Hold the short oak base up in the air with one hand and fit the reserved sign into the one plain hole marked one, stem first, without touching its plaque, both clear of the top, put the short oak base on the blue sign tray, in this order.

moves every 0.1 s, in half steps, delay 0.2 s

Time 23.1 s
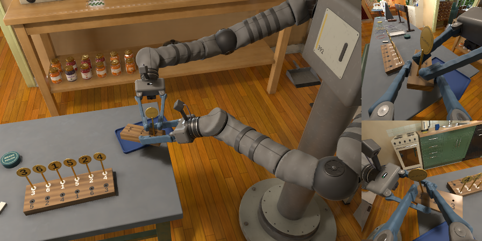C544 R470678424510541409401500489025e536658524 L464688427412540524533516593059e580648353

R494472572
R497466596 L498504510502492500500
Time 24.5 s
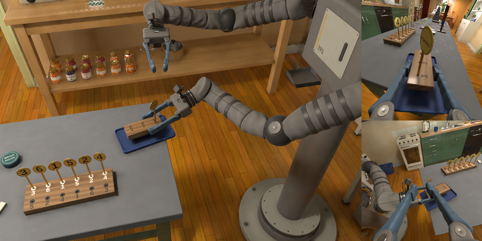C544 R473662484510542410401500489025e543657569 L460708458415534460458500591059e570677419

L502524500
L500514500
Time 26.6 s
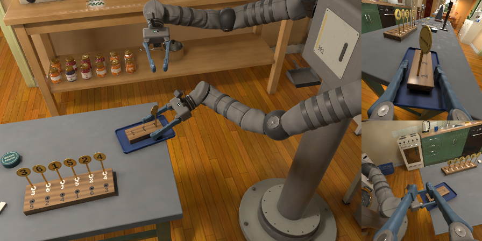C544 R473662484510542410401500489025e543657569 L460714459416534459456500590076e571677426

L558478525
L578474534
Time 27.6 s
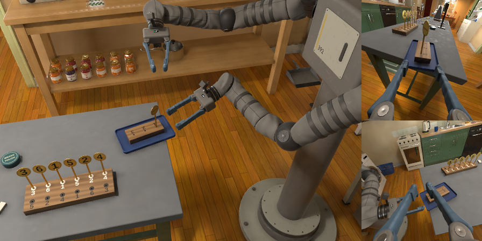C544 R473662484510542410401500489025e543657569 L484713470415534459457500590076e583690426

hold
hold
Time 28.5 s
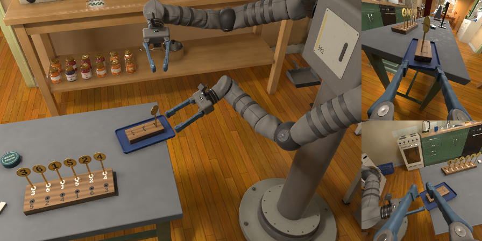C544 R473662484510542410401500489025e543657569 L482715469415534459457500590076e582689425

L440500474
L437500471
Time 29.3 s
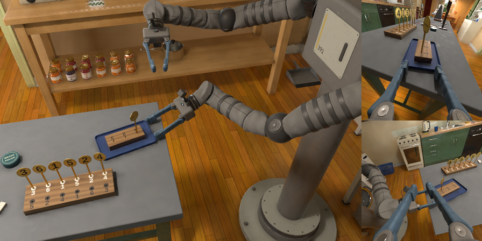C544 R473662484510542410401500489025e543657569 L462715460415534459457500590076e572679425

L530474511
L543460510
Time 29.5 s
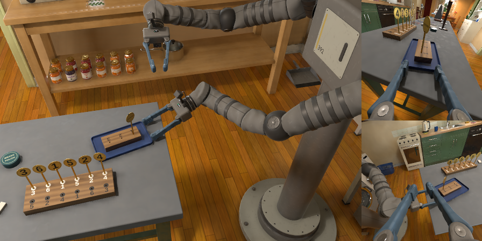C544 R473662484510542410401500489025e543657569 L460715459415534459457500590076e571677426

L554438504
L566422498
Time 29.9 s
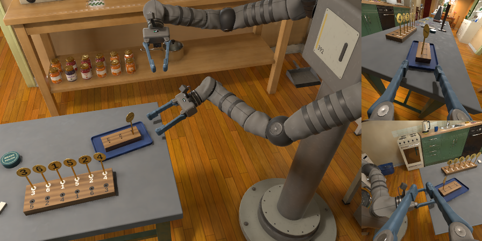C544 R473662484510542410401500489025e543657569 L466709461415534460457500591076e574681421

L558416472
L545432475
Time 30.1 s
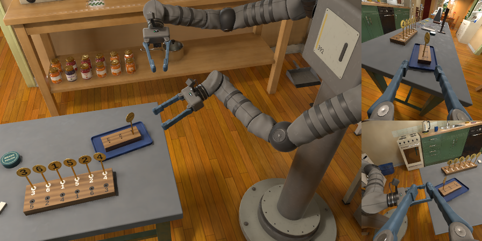C544 R473662484510542410401500489025e543657569 L472701460415534461458500591076e576684418

L526458485
L512480492
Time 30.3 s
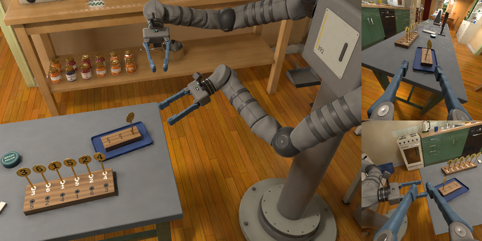C544 R473662484510542410401500489025e543657569 L477695458415534461458499591076e578686414

hold
hold
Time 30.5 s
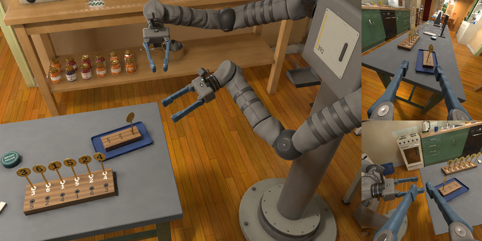C544 R473662484510542410401500489025e543657569 L481688456415534461458499591076e579687413

hold
hold
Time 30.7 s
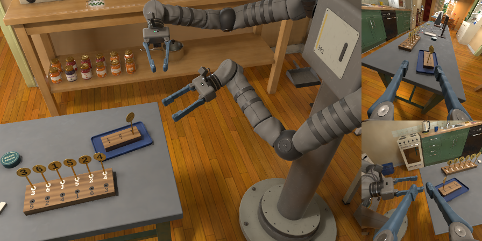C544 R473662484510542410401500489025e543657569 L481688456415534460457500590076e579687413

hold
hold
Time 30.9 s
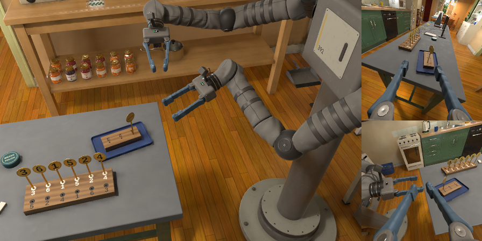C544 R473662484510542410401500489025e543657569 L481688456415534460457500590076e579687414

hold
hold
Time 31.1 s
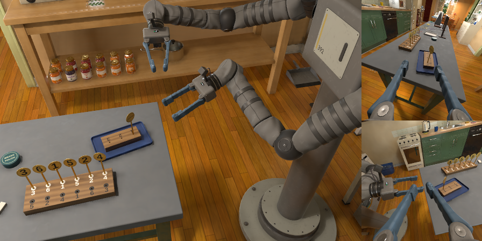C544 R473662484510542410401500489025e543657569 L481688456415534460457500590076e579687414

hold
hold
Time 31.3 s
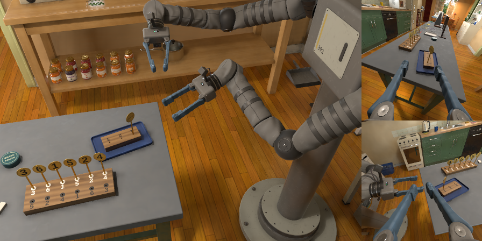C544 R473662484510542410401500489025e543657569 L481688456415534460457500590076e579687414

hold
hold
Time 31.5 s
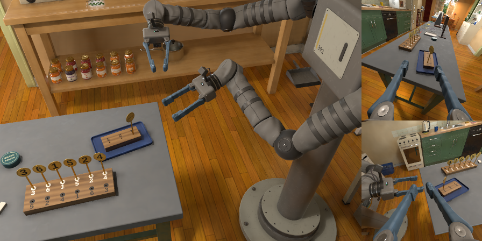C544 R473662484510542410401500489025e543657569 L481688456415534460457500590076e579687414

done
